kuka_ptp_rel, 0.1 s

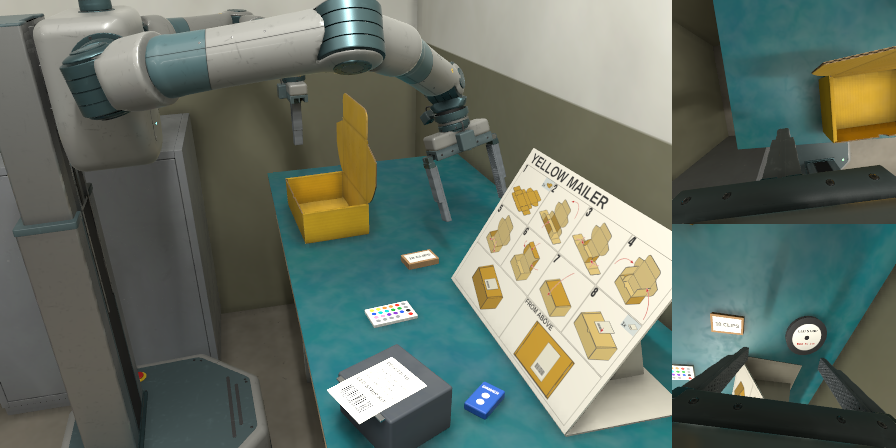R joints 102 28 -124 80 87 -68 -43, 756 -283 120, 21 -24 -95, 98 11 18, 128. L joints 87 51 -92 128 86 -88 77, 477 231 143, 0 0 -100, 1 -100 0, 0. Torso joints 718. Base. Camera 232 -1268 612, 20 88 -44, 97 -24 -5

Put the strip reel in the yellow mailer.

R: PTP_REL {A1 -2.55, A2 -3.08, A3 0.01, A4 -6.79, A5 -0.08, A6 -0.13, A7 -7.91}
